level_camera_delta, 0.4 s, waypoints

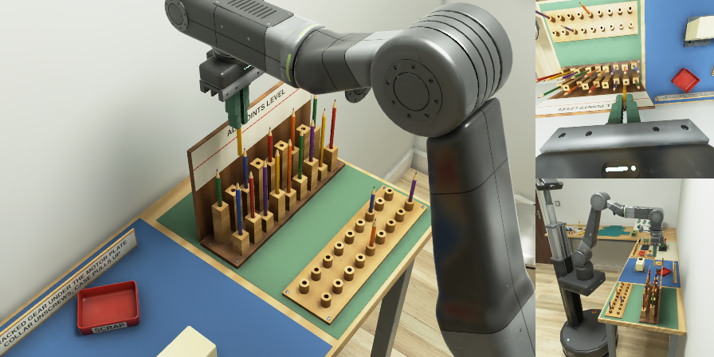R -52 616 783, 0 100 -1, -63 0 -78, 6. Base. Camera 890, 0 69 72, 100 1 0

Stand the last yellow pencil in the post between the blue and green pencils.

R483569508500500501494 B500500500
